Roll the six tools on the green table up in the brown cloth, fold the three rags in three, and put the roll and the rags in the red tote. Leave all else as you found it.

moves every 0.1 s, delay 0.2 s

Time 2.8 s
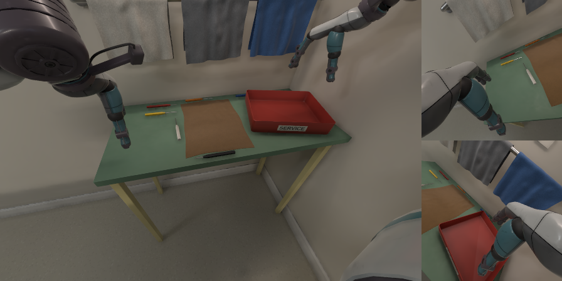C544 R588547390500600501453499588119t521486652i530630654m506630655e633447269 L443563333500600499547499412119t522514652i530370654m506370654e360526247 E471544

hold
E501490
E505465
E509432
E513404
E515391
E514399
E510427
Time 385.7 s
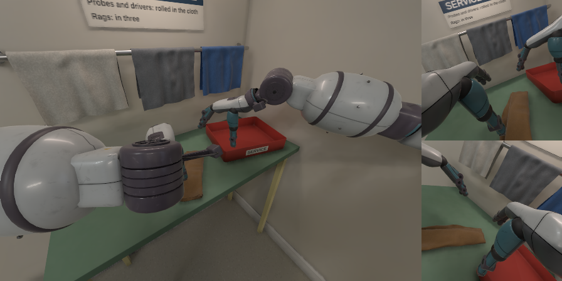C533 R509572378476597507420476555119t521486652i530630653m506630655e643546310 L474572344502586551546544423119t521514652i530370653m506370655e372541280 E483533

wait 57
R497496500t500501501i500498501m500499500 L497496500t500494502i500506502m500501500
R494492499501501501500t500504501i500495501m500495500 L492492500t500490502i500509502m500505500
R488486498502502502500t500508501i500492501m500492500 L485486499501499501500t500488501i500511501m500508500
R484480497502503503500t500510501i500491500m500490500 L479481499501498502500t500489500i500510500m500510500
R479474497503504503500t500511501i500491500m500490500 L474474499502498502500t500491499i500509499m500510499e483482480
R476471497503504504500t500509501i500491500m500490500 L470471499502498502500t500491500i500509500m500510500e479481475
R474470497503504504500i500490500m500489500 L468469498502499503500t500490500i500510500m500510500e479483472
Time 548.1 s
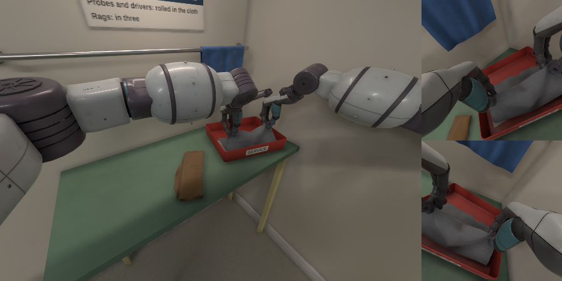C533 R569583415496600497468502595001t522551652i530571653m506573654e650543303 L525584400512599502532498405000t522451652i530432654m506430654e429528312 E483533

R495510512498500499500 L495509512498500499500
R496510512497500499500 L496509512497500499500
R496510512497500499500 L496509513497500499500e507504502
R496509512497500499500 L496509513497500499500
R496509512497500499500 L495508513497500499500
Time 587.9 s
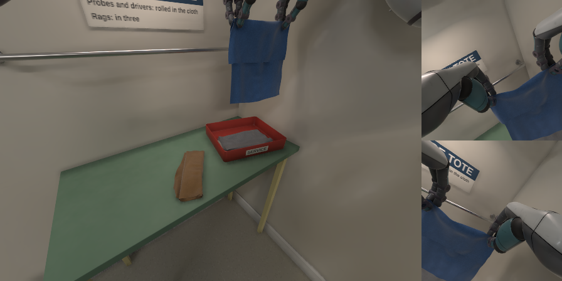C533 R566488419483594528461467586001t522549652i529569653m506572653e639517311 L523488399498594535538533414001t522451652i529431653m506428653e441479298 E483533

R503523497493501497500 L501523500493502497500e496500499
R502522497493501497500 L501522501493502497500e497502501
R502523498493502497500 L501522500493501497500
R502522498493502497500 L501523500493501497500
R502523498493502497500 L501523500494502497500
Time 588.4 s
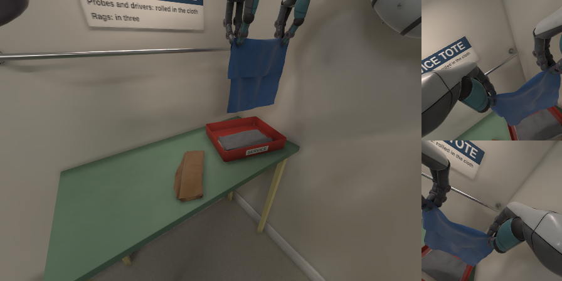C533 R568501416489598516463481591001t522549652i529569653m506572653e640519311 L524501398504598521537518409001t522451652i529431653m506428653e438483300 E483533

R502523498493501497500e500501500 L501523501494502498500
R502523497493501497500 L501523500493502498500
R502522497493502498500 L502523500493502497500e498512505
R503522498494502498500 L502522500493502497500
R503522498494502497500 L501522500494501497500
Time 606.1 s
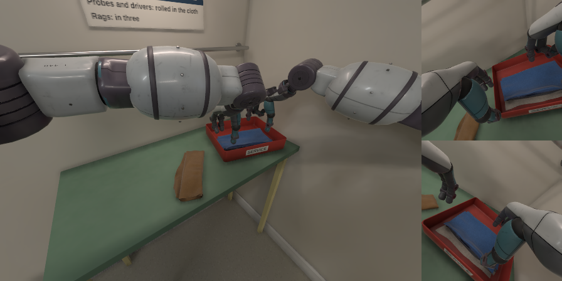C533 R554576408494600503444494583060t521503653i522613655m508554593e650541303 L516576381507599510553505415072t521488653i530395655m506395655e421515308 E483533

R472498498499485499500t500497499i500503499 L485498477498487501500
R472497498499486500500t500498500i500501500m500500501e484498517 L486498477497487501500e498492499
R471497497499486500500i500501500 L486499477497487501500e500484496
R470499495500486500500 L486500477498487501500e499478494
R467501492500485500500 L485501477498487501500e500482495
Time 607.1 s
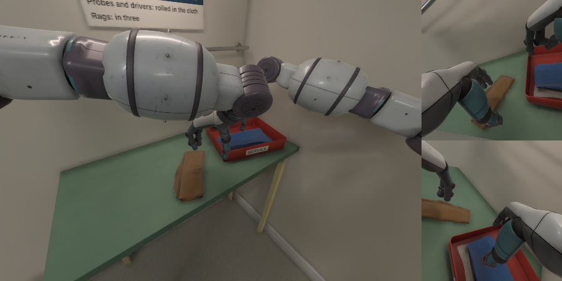C533 R521576402497600499410497544060t521503653i522613655m509554593e632541320 L500577357502600507585502447089t521497653i530387655m506387655e417504303 E483533

R462507487500485499500 L484508479497487500500e498489495
R462507487500485499500 L484508479497487500500
R462507488500486499500 L483508480497487500500
R463508488500486499500 L483508480497487500500e495495496
R466509489500487499500 L486509481498489500500e500485494
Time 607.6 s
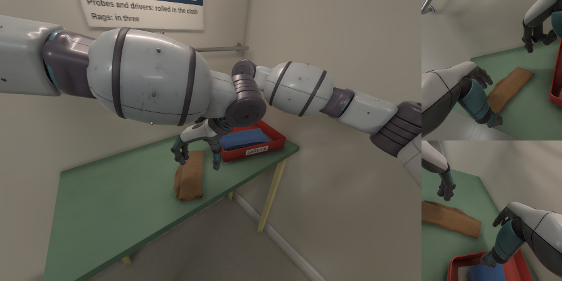C533 R499579396499600500401499516060t521503653i522613655m509554593e616544331 L491582345501600503595500470089t521497653i530387655m506387655e414500300 E483533

R472510491501490500500 L489510484498490500500e499488495
R480513493500493500500 L492512488498493500500
R487517496500495500500 L494514493498495501500
R493519498 L497515498
R498519500 L499515500
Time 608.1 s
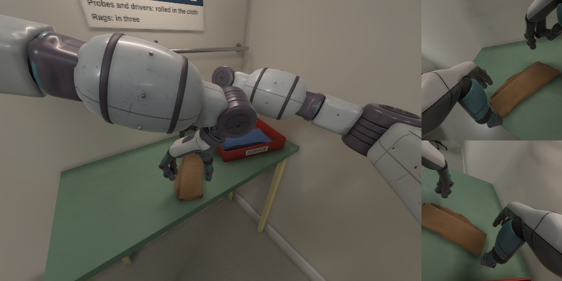C533 R486586392500600500400500499060t521503653i522613655m509554593e605548336 L485588338500600500599500485089t521497653i530387655m506387655e412498299 E483533

R501515500 L500512500500500500500
R501512500 L500509499
R500507500 L500505500
R500504500 L500503500
hold
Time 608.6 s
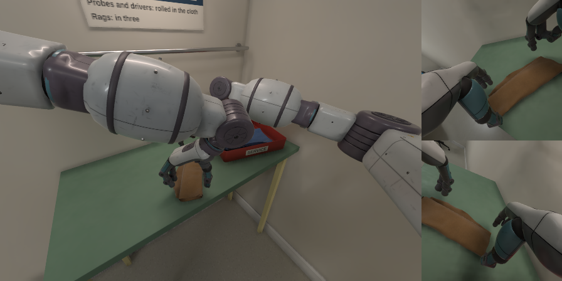C533 R486593391500600500400500499060t521503653i522613655m509554593e605552335 L485594338500600500599500486089t521497653i530387655m506387655e413501300 E483533

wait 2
R500501500 L500501500
R500503500 L500503501
R500506500 L500506502
R500508500 L501508502
R501510499 L501510503
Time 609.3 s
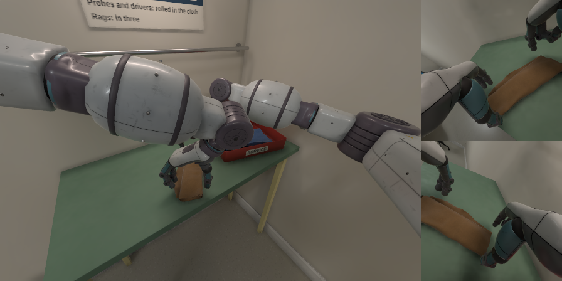C533 R486594391500600500400500499060t521503653i522613655m509554593e605552335 L485594338500600500599500486089t521497653i530387655m506387655e413502301 E483533

R501510499e502501499 L500510503
R501510500 L499510502
R500508500 L500509501
R500507500 L500507501
R500505500 L500506501
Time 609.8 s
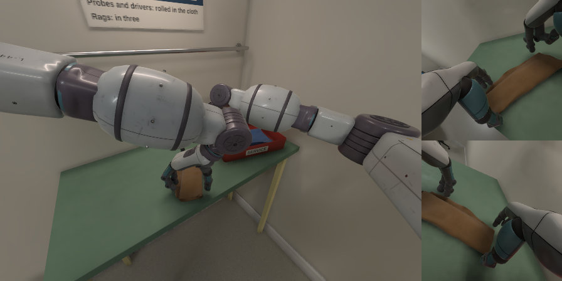C533 R486599391500600500400500499060t521503653i522613655m509554593e606554335 L485600339500600500599500486089t521497653i530387655m506387655e414505302 E483533

R500504500 L500505500
R500504500 L500504500
R500504500 L500503500
L500502500
R500502500 L500501500
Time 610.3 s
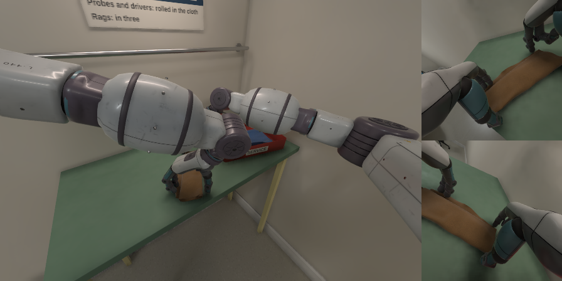C533 R486602391500600500400500499060t521503653i522613655m509554593e606555335 L485602339500600500599500486089t521497653i530387655m506387655e414507303 E483533

hold
L500501500
hold
L500500500
hold
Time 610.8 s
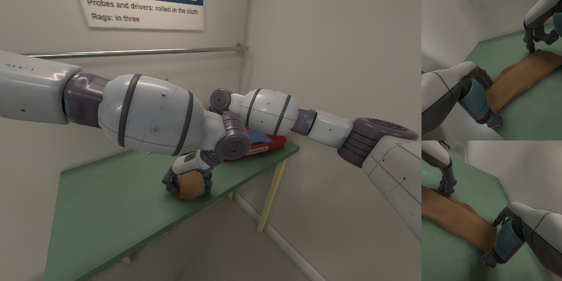C533 R486603391500600500400500499060t521503653i522613655m509554593e606555335 L485603339500600500599500486089t521497653i530387655m506387655e414507303 E483533

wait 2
Le500496499
R500501500 L500501500
hold
R500501500 L500501500
Rt500501500 L500501500t500497500i499502500m500502500
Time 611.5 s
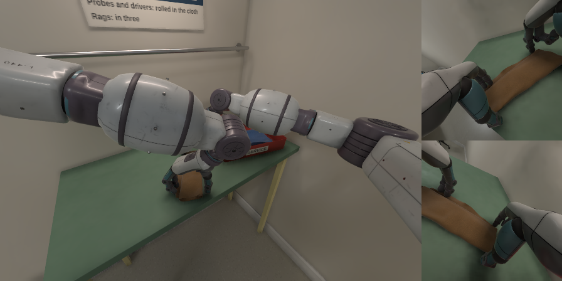C533 R486603391500600500400500499060t521503653i522613655m509554593e606555335 L485603339500600500599500486089t521497653i530387655m506387655e414506303 E483533

Rt500499500i500501500 Lm500501500
Rt500504500i500497500m500500499 Lt501493501i500504501m500502500
Rt500501500i500500499m499500500 Lt500499500i500501500m500501500
Rt500499500i500501500m500500501 Lt500501500m500502500
Rt500504500i500497500m500500499 Lm500502500
Rt500501500i500497500m501500500 Lt500499500i500501500
Rt500499500i499500500 Lt500499500i500501500m500501500
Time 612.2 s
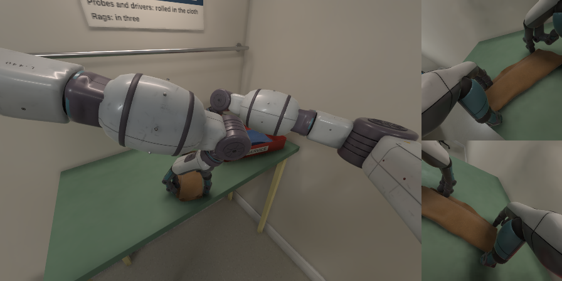C533 R486603391500600500400500499059t521504653i522613655m508554593e606556335 L485603339500600500599500486084t521493653i530390655m506389654e414506303 E483533

Rt500503500i500497500m500500499 Lt500496500i500503500m500501500
Rt500501500i500498500m499500500 Lt500499500i500501500
Ri500499500 Lt500499500i500501500m500501500
Rt500504500i500495500m500500499 Lt500501500m500503500
Rt500502500i500498500m500500501 Lt500499500i500502500m500502500
Ri500498500m500500501 Lt500501500i500501500m500500501
Rt500505500i500495500m500500499 Lt500497500i500503500m500501500
Rt500509500i501491500m500499496 Lt500493500i500505500m500502500
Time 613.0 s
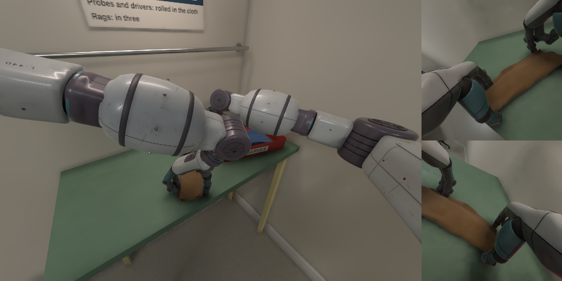C533 R486603391500600500400500499050t522509654i521606655m508554593e606555335 L485603339500600500599500486079t521491653i530393655m506391654e414506303 E483533

Rt500510500i501491500 Lt500490500i500506500m500503500
Rt500508499i500492499m500500496 Lt500491500i500506500m500504500
Rm501500497 Lt500492500i500506500m500506500
Rt500501500i500499500m500500499 Lt500493499i500506500m500506500
Rt500496501i500505501m500500503 Li500505500m500506500
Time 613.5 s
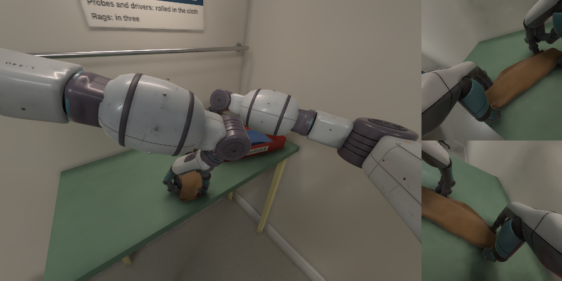C533 R486603391500600500400500499032t521521653i522594654m509554587e606555335 L485603339500600500599500486061t521480653i530401655m506396654e414506303 E483533

Rt500494501i500507501m500501506 Lm500505500
Rt500494500i500507500 Li500503500m500504500
Lt500501501m500503500
hold
Lm500502500
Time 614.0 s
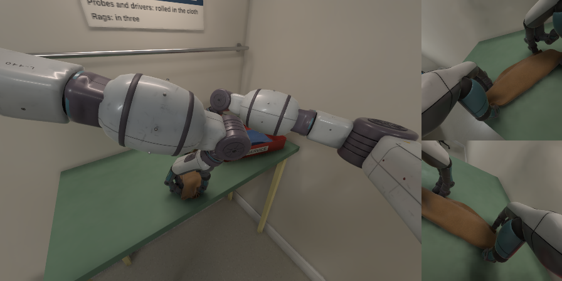C533 R486603391500600500400500499042t521515654i522601655m509554593e606555335 L485603339500600500599500486051t521475653i529406655m506403654e414506303 E483533

Rt500503500i499498500
Rt500504500i500498500 Lt500501500i501500500m499500500
Rt500507500i500494500m500500498 Lt500504500i500497500m500498500
Rt501510499i501491500m500499496 Lt500506500i500495500m500497500
Rt501510499i501491500 Lm500497500
Rm500500496 Li500497500m500497500
Rm500500496 Li500498500
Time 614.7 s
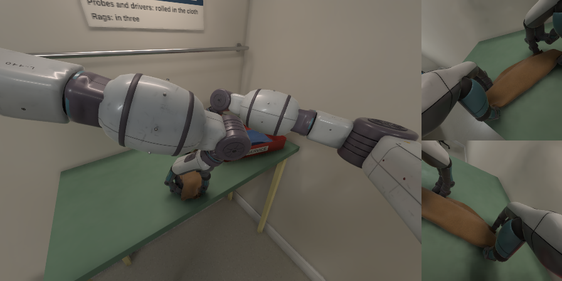C533 R486603391500600500400500499028t522525653i522593655m509554589e606555335 L485603339500600500599500486059t521482653i530402655m506402654e414506303 E483533

Ri500498500m500500496 Li500498500
Rm500500497 Lt500498500i500501500m500501501
Rt499498501i499501500m500500501 Lt500497500m500500501
Rt499494501i499504500m500500505 Lt500494499i500504500m500501500
Rt499492501i499506500m500500508 Lt501490499i500506499m500503499
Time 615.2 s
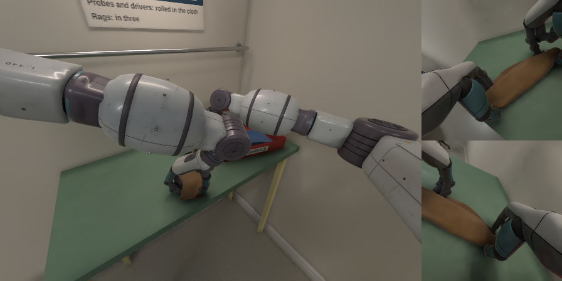C533 R486603391500600500400500499025t522527653i522590655m509554585e606556335 L485603339500600500599500486060t521481654i530401655m506401655e414506303 E483533

Rt500494500i500505500 Lt501491499i500506499m500504499
Ri500504500 Lt500495500i500504500
Ri500503500 Lm500503500
Lt500501500
Rt500502500i500499500 Lt500501500
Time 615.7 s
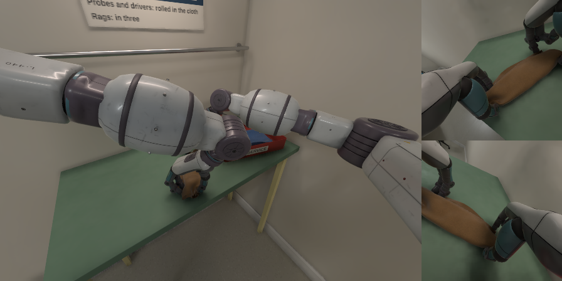C533 R486603391500600500400500499036t521520653i521597654m509554593e606555335 L485603339500600500599500486045t522472653i530408654m506405654e414506303 E483533

Rt500503500 Lt500502500
Rt500506500i500494500m500500498 Lt500504500i500499500
Rt501509499i501491499m500499496 Lt500505500i500498500m500499500
Rt501509499i501491499 Li500498500
Rm500500496
Rt500502500i500498500m500500496
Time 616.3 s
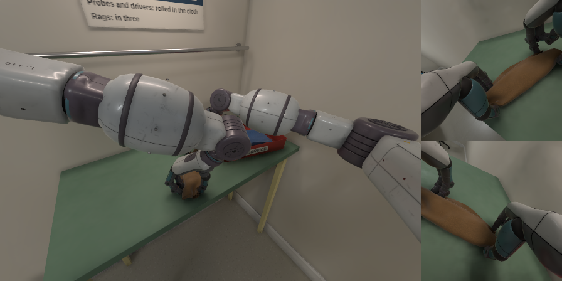C533 R486603391500600500400500499027t522525653i522592654m509554590e606555335 L485603339500600500599500486049t522476653i530407654m506406654e414506303 E483533

Rm500500496 Lm500500501
Ri500500501m500501497
Rm500501499
Ri500501500m500501502
Rm500500503 Lt500499500i500501500m500502500
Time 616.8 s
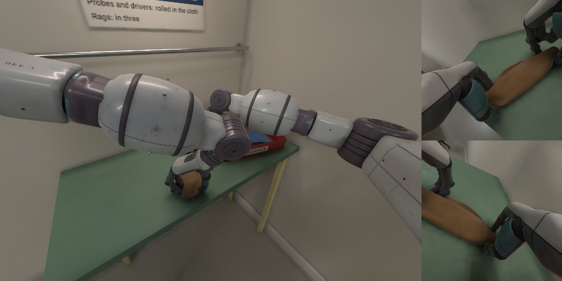C533 R486603391500600500400500499020t522530653i522587654m509554584e606555335 L485603339500600500599500486052t521478653i530406654m506405655e414506303 E483533

Rt500498500m500500504 Lt500498500m500501500
Rt499495501i499503501m500500505 Lt500494500i500503500m500502500
Rt499493501i499504501m500500506 Lt500493500i500504500
Ri499504500m500500503 Li500504500m500503500
Ri500503500m500500502 Lt500496500i500504500m500503500
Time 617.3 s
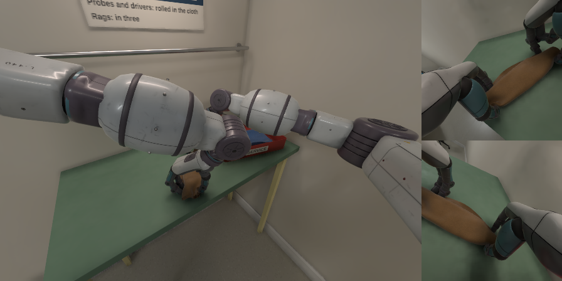C533 R486603391500600500400500499025t522527653i522590655m509554590e606555335 L485603339500600500599500486046t522474653i530408654m506407655e414506303 E483533

Ri500502500 Lt500499500m500503500
hold
Rt500501500i500499500 Lm500502500
Rt500502500 Lt500501500m500501500
Rt500506499i500495499m500500499 Lt500502500i500499500m500499500
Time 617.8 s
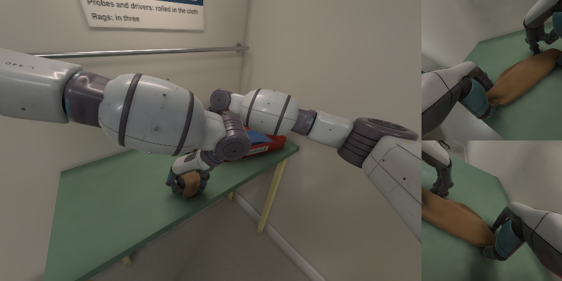C533 R486603391500600500400500499029t521524654i522593655m509554593e606555335 L485603339500600500599500486038t522471653i530412654m506411654e414506303 E483533

Rt501509499i501492499m500499496 Lt500503500i500498500
Lt500501500i500499500m499500500
Rt501505499i501495499m500500496 Lt500497500i500503500m500502500
Rt500503500i500497500m500500496 Lt500492499i500505499
Rt500501500i500499500m500500496
Rt500501500i500499500m500500496 Li500504499m500502499
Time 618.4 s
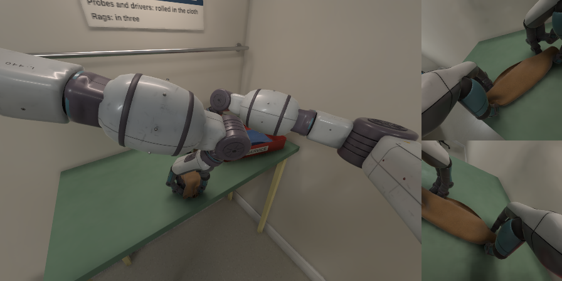C533 R486603391500600500400500499016t522533652i523584654m509554587e606555335 L485603339500600500599500486036t522470653i530413654m506412654e414506303 E483533

Ri500499500m500501497 Lt500497500
Rt500502500i500498500m500501499 Li500502500m500502500
Rt500503500i501496500m500501499 Li500502500
Rt500504500m500501498 Lt500498500i500502500m500502500
Rt500504499i501496499m500501497 Lt500497500i500503500m500502500
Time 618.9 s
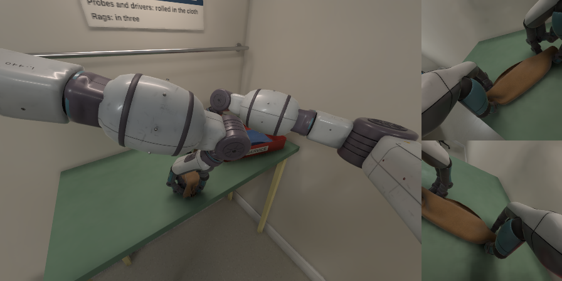C533 R486603391500600500400500499014t522535653i523583654m509555583e606555335 L485603339500600500599500486029t522465652i530416654m506414654e414506303 E483533

Rt500504499i500496499m500501497 Lm500502500
Lt500497499i500503500m500502500
Lt500497499i500503500m500502500
Ri500498500m500500499 Lm500502500
Rt499503500 Li500502500m500502500
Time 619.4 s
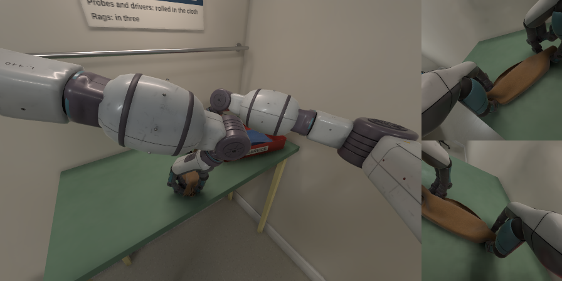C533 R486603391500600500400500499010t522538652i523580653m509556579e606555335 L485603339500600500599500486023t522462652i530419654m506417654e414506303 E483533

Ri500497500 Lt500498500i500502500
hold
Rt500504499i500496499 Lt500498500i500502499m500501500
Lt500498500i500503499m500502500
Rt500504499
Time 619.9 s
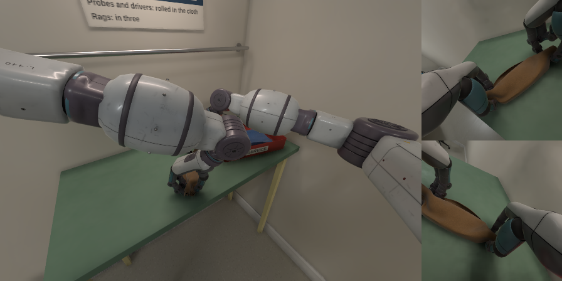C533 R486603391500600500400500499009t522538652i523579654m509556579e606555335 L485603339500600500599500486019t522460652i530421654m506419654e414506303 E483533

hold
Lt500498500m500501500
Li500502500
Lm500501500
Lt500498500i500503500m500502500
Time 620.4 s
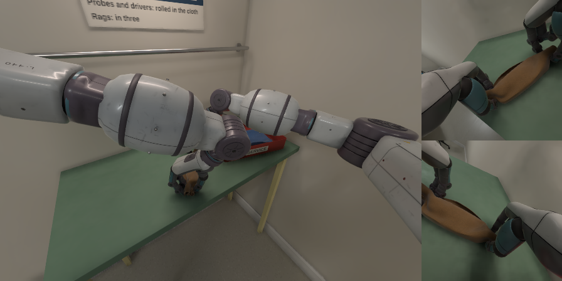C533 R486603391500600500400500499008t522539652i523579654m509556579e606555335 L485603339500600500599500486016t522458652i530422654m506421654e414506303 E483533

hold
Lt499497500
Li500503499m500502499
Lt500497499
Lt500497499i500504499m500502500
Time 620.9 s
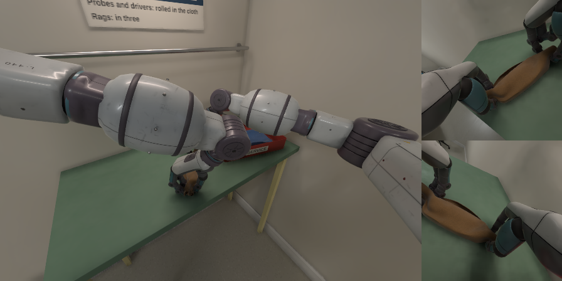C533 R486603391500600500400500499008t522539652i523579654m509556579e606555335 L485603339500600500599500486013t522457652i530424654m506423654e414506303 E483533

hold
hold
hold
Lm500501500
hold
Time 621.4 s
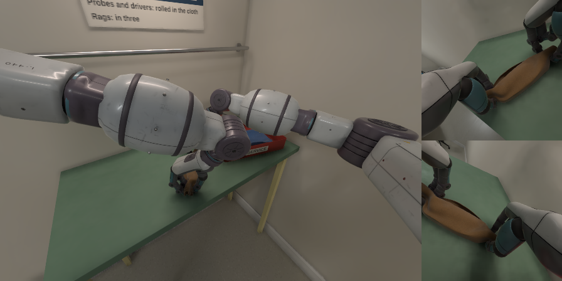C533 R486603391500600500400500499008t522539652i523579654m509556579e606555335 L485603339500600500599500486010t522456652i530426653m506424654e414506303 E483533

R500501500
hold
Lt500498500
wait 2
Li500502500m500501500
Lt500497499
L500500500m500502499
R500499500 L500499500i500503499
R500498500 L500497501
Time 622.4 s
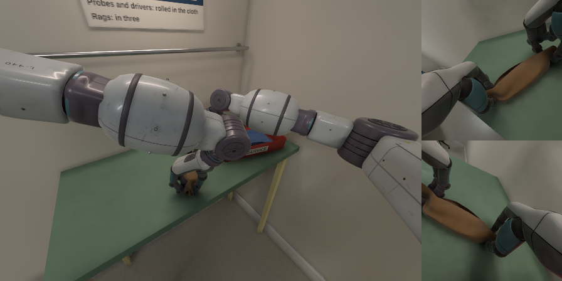C533 R486603391500600500400500499008t522539652i523579654m509556579e606555335 L485603339500600500599500486008t522455652i530427654m506425654e414506303 E483533

R500496500 L500495501m500501500
R500495500 L500494500
R500494500i500497500 L500494500i500502500
R500494500 L500495500
R500494500t500502500 L500494501
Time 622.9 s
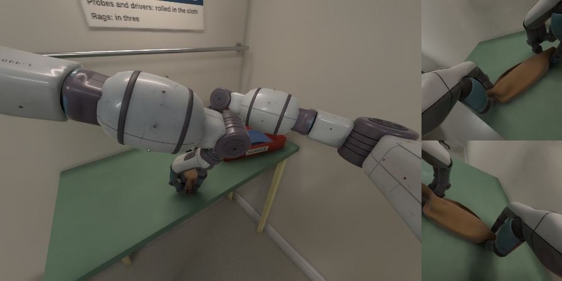C533 R486601391500600500400500499005t522541652i524577653m509556578e606555335 L485601340500600500599500486007t522454652i530428653m506426654e414505302 E483533

R500494500t500502500i500498500 L500494500m500501500
R500494499t500502500 L500494500
R500494499t500502500i500498500 L500494500
R500494499t500502500i500498500 L500494501i500502499
R500494500t500502500i500498500e500494501 L500494501
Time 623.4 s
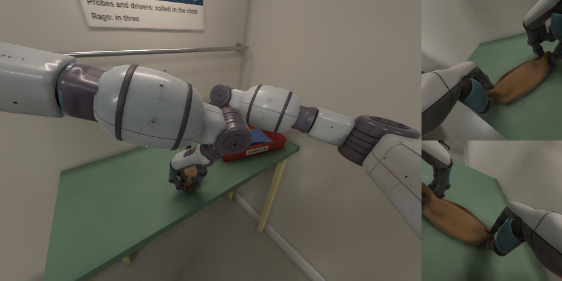C533 R486598391500600500400500499001t522544652i524574654m509556578e606554335 L485598340500600500599500486007t522454652i530428654m506426654e414504302 E483533

R500495500t500502500i500498500 L500495500
R500495500t500502500i500498500 L500495500t500497500
R500496499t500502500i501497500 L500496500
Rt500502500 L500497500
R500499500t500502500i501497499 Li500503500m500502500
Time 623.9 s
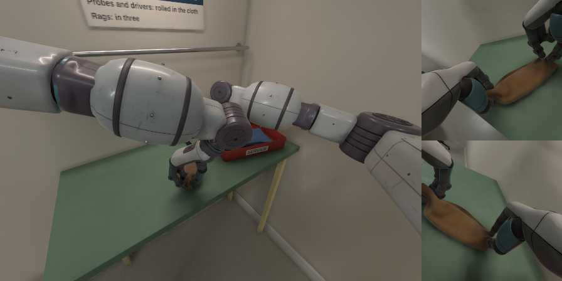C533 R486595391500600500400500499000t522547652i524572654m509556578e606552335 L485595340500600500599500486007t522454652i530428654m506426654e413502301 E483533

Rt499497501i499502501m499498515 Lt500497499
Rt499500502i499500502 Lt500496499
Li500504499m500502499
Rt500503500i501495500 Lt500495499
Rt500504500i501494500 Lm500503499
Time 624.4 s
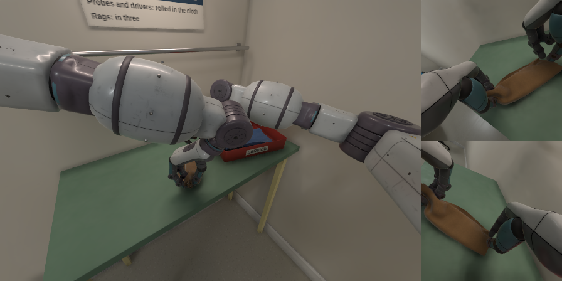C533 R486595390500600500400500499000t522547653i524571655m508554592e606552335 L485595340500600500599500486006t522454652i530429654m506427654e413502301 E483533

Rt499495501i499504501
Rt499475502i497525502 L500501500
R500499500499500500500t501465501i497538500 L500501500501500500500
Rt500464499i498535498 L500502500
R499499500498500500500t500477498 L500503499501500500500
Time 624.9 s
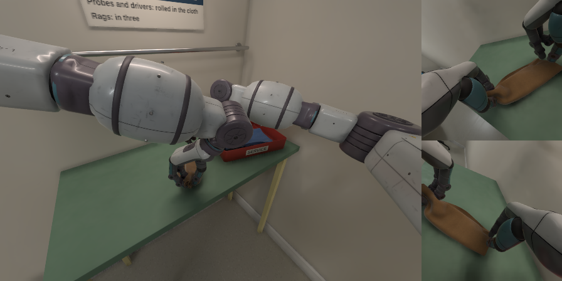C533 R486595390500600500400500499015t521534655i523583657m508554593e606552335 L485595340500600500599500486005t522454653i530429654m506428654e413502301 E483533

R499499500498500500500i500509498 L500504499501500500500
R500499500498500500500 L500504499502500500500
R500499499498500500500i500501500 L500503500
R500499499498500500500 L500503500502500499500
R500499499498500500500 L500503500
